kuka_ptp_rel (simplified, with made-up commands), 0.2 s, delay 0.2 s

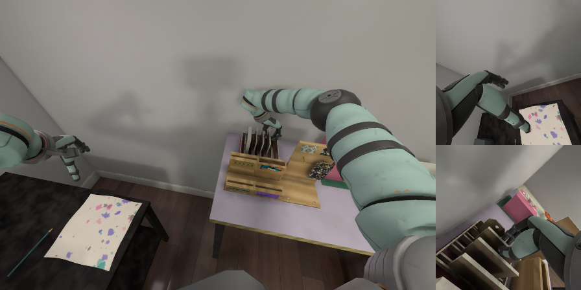R joints 92 49 -111 53 -128 114 -78, 567 -427 96, -3 -6 -100, -47 -88 7, 12, tips 13 27 104, 18 52 106, 4 52 105. L joints 67 71 -50 120 85 -95 93, 514 223 213, 0 0 -100, -100 0 0, 81, tips 13 10 103, 18 -89 104, 3 -89 105. Torso joints 234. Base. Camera 147 -27 577, 65 -25 -72, -31 -95 4

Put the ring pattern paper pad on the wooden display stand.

R: GRIP(7.0)
R: SET_thumb({thumb_x 0.1, thumb_y 3.9, thumb_z 1.0})
R: SET_index({index_x 0.0, index_y -5.9, index_z 0.0})
R: SET_middle({middle_x 0.0, middle_y -4.2, middle_z 0.0})
